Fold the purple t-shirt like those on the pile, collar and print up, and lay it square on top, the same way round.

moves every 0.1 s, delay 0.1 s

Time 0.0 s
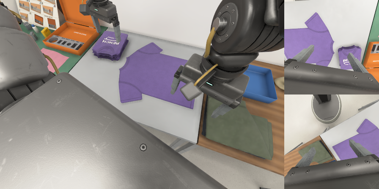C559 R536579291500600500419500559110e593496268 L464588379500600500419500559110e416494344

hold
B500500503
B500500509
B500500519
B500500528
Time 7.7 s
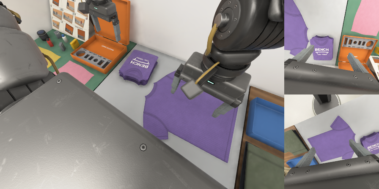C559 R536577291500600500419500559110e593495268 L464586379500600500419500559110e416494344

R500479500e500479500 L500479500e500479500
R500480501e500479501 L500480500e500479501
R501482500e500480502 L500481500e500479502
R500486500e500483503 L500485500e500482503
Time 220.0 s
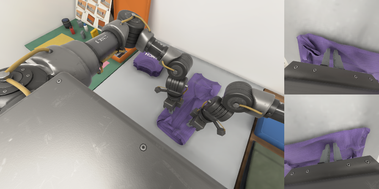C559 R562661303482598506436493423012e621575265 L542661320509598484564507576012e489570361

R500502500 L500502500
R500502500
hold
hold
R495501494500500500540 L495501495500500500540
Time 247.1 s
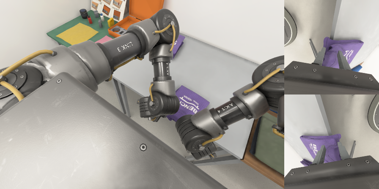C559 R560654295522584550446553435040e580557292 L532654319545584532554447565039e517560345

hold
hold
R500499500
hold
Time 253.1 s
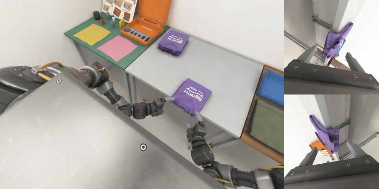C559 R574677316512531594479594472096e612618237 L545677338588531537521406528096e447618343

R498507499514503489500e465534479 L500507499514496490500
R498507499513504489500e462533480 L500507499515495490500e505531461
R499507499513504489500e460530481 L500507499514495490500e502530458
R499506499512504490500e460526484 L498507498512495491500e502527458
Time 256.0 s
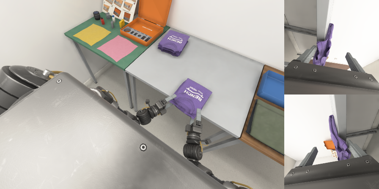C559 R579672323526497597502600503096e593635222 L551672345586497551498400498096e449632324

R503492505e504499498 L503491505
R505495508e502499500 L506495507
R508497511 L508498510
R508499510 L508499511
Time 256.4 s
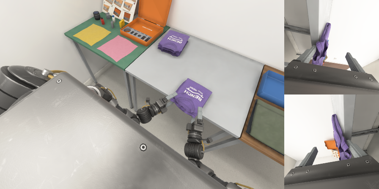C559 R581669325526497596502600503096e594635222 L552669347586497551498400498096e450631326

R505500507 L505500507
hold
hold
hold
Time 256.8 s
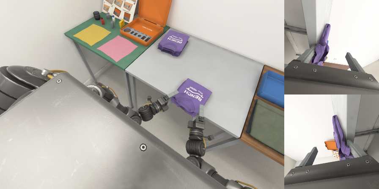C559 R583669328526497596502600503096e594634223 L554669350586497551498400498096e451630327

hold
hold
R501499502495500504500 L502499502496500504500
R503498504491500507500 L503498504491500507500
R505497505488500509500 L504497506488500509500e493482525
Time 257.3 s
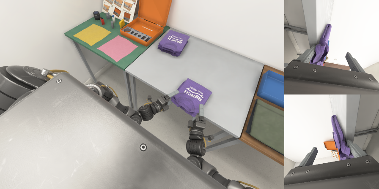C559 R583668329526504596497600497096e598633222 L554668350586504551503400503096e449628330

R505498506486500510500 L505497507486500510500
R506497507486500511500 L506497508486500511500
R505498508486500511500 L506497508486500511500
R505499508486500511500 L507498508487500510500
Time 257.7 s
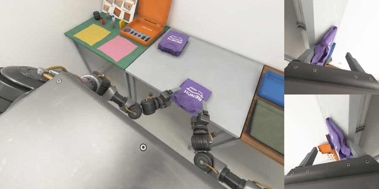C559 R585667331524526594483596478096e607628222 L557667353583526549517404523096e447620340

R506498508486500510500 L506499508487500510500
R506499508487499509500e521482507 L506500508488501509500
R506500506490499508500e518484507 L505500508490501508500
R504500504494500505500 L504500505494500504500
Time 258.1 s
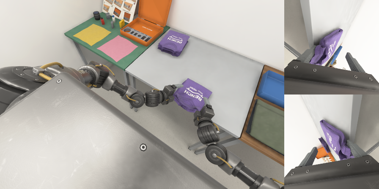C559 R587667334519544588471588462096e615621225 L559667356579545542529412538096e447613348

hold
L500500500500500500500
hold
hold
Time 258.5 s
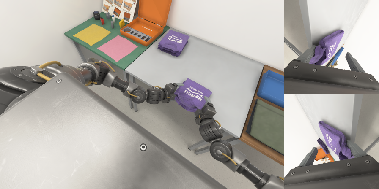C559 R588667335519546587470587460096e616620225 L559667357578547541530414540096e447611348

hold
R498505498500500500466 L499505497500500500466
R497509496 L497509495
R496511495 L496511495
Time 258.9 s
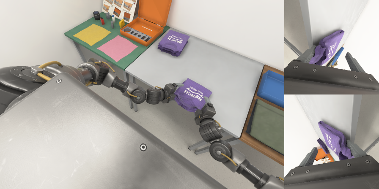C559 R587668334519546587470587460086e615621225 L559668356578546542530413540089e447612348

R497509496 L497510495
R498504498 L499505498
hold
hold
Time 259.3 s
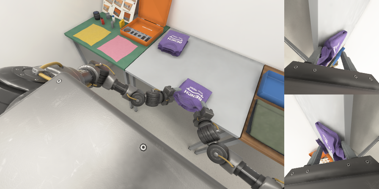C559 R586671333519546587470587460062e614622224 L558671355578546541530413540062e447614346

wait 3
R499504498500500500474 L499503498500500500474
R498507496 L497507496
R497508496 L497508496
R497509496 L498506498
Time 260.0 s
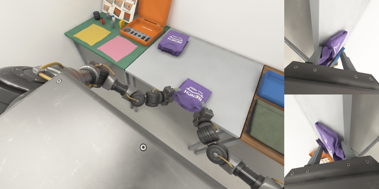C559 R586672332519546587470587461052e613623224 L557673354578546541530414540045e447615345

R499504499
hold
L500500499
hold
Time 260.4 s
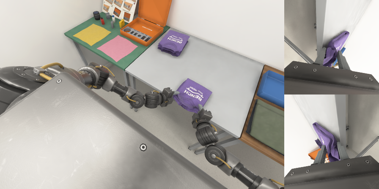C559 R585674332519546587470587460036e613623223 L557674353578547541530414540036e447615345

hold
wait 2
R499503498500500500464 L499503498500500500490
R497507496 L497507496500500500490
R497508495 L497508495500500500490
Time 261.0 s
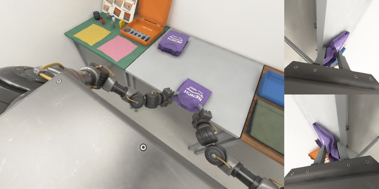C559 R585674331519546587470587460028e612624223 L557674353578546542530413540035e447616344

R498505497 L498507497500500500490
R499503499 L498506497500500501490
L499503500500500501491
R500501500 L500502500499500500492
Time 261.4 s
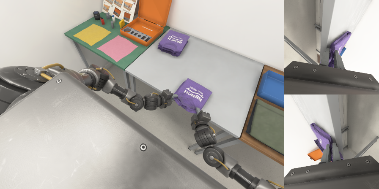C559 R584676330519546587470587460008e611625223 L556676352578546542530413540010e447617343

L500500500500500500495e502497503
L500499500500500500495
L500499500
hold
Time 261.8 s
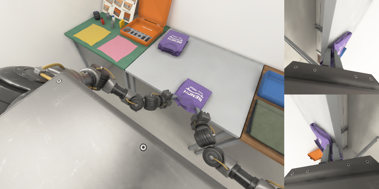C559 R584677330519546587470587460008e611625223 L556676352578546541530413540008e447616344

hold
R501493500 L500494501
R501486501 L501487501
R502479503 L502479503
R502476504 L503475503
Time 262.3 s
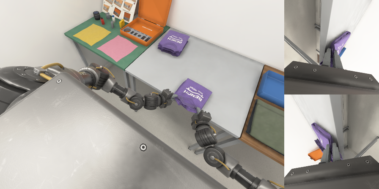C559 R585673330519546587470587460008e613623223 L556673352578546541530413540008e446615345

R504474505e513489504 L504474505
R504474505 L504474505
R505474506499500501500 L505473506499500501500
R505475507 L505474507
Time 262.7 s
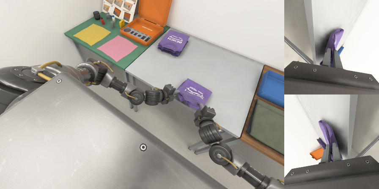C559 R586663332519546587470587460008e618619224 L557663354578547541530413540008e445610350

R505476507499500501500 L505477507498500501500
R505479507499500501500 L505480507e502484512
R504484506498500501500 L504484505499500501500
R503488505 L503489505499500501500
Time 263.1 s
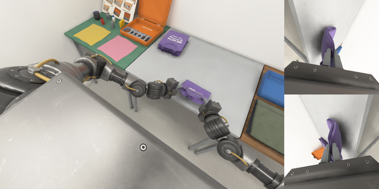C559 R588654335518548586469585459008e621615226 L559654357578548541531415542008e446604354

L501494502
hold
hold
hold
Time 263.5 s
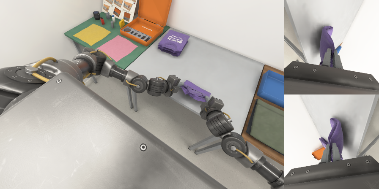C559 R589652336518549585468585458008e622614226 L560651358577549540532415542008e446603355

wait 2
R500499500
hold
R501497501 L501497501
R503492504 L504492504
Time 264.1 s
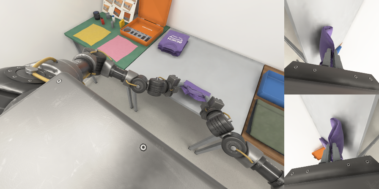C559 R589651336518549585468585458008e622614226 L560651358577549540532415542008e446603355

R506485508 L506484508
R508478511 L508478511
R509475512e509486508 L509475513500501501500
R509473512e508486509 L509474513
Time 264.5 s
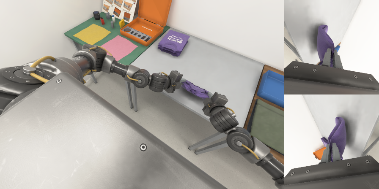C559 R592643340518549585468585458008e624611229 L563644362577549540532415542008e447598358

R509474511e507487509 L509473513
R509473511500501501500 L509473512
R508472511 L509472512500501500500
R508472511500501500500 L509473512
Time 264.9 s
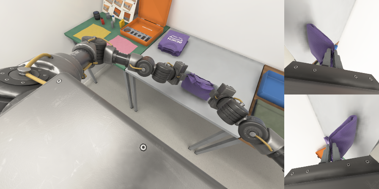C559 R595633345518549585467585458008e626606232 L567633367578549539533415542008e450591362

R508473511 L509473512
R507473511500501500500 L509473511499501500500
R508473510 L509473510e508477509
R508473509499502500500 L508473510500501500500e508478508
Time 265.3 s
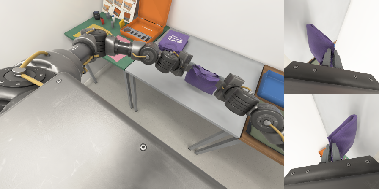C559 R598622349519549585467585459008e627603237 L570622372578549538533415542008e452583365

R508472509 L508473510500501501500
R506475508500501500500 L508475509500502501500
R505479506500501500500 L507478508
R504484505 L505484506500501500500
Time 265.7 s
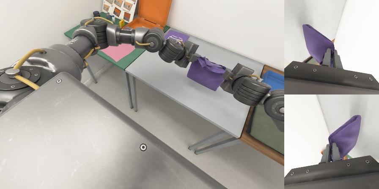C559 R601612352521549584467585459008e626599242 L573612375579550537534416541008e456576367

R503489503500501500500 L503489504
hold
L500498500
hold
